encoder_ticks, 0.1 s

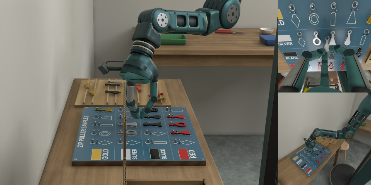R joints -37 13 84 15 -60 156, 416 285 863, 0 -1 -100, -53 -85 0, 7, tips 0 -6 153, 19 11 153, -7 4 153. Torso joints 787. Base. Camera 461 1393 1302, -4 -94 -33, -100 4 2
1625,2193,3009,2218,1365,3824,7,0,-6,153,19,11,153,-7,4,153,787,0,0,2048

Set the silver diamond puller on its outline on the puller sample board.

1568,2265,2894,2196,1422,3860,0,0,5,147,7,4,147,7,-5,144,787,0,0,2048
